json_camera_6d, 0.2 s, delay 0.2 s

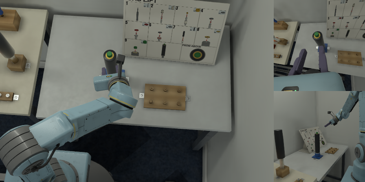R -73 -75 1172, -14 -59 80, 99 -16 5, 36. Camera 1415, 0 -33 -95
{"arm": {"position": [-0.073, -0.075, 1.172], "rotation": [-0.097, -0.792, -0.603, 0.986, -0.158, 0.050], "gripper": 0.036}}

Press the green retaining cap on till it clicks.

{"done": true}
